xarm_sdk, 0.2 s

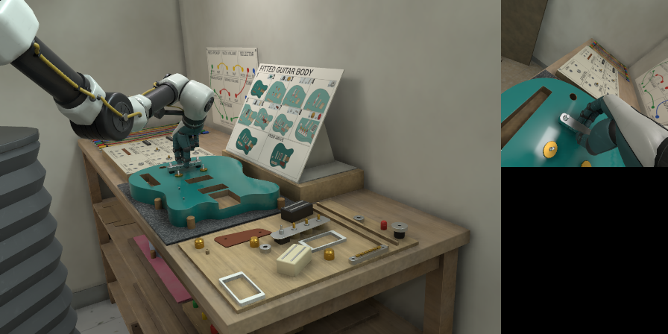R 618 -118 913, -2 3 -100, 64 77 1, 12, tips 15 34 124, 24 61 125, 6 61 125, -10 43 55, -22 42 51. Base. Camera -448 -788 1272, 88 38 -30, 38 -92 -7
arm.set_servo_cartesian([618.3, -118.1, 913.2, 179.2, -1.8, 140.0])
arm.set_gripper_position(110)
arm.move_thumb(15.0, 33.5, 123.9)
arm.move_index(24.3, 60.8, 125.2)
arm.move_middle(5.5, 61.1, 125.2)
arm.move_ring(-9.8, 42.9, 55.5)
arm.move_little(-22.0, 42.1, 50.6)
base.move(0.0, 0.0, 0.0)

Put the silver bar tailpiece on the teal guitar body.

arm.set_servo_cartesian([618.1, -118.0, 911.8, 179.3, -1.9, 140.0])
arm.set_gripper_position(127)
arm.move_thumb(15.0, 31.3, 124.0)
arm.move_index(24.3, 62.9, 125.2)
arm.move_middle(5.6, 63.2, 125.2)
arm.move_ring(-10.0, 42.7, 55.6)
arm.move_little(-21.6, 42.1, 50.6)
base.move(0.1, 0.0, 0.0)
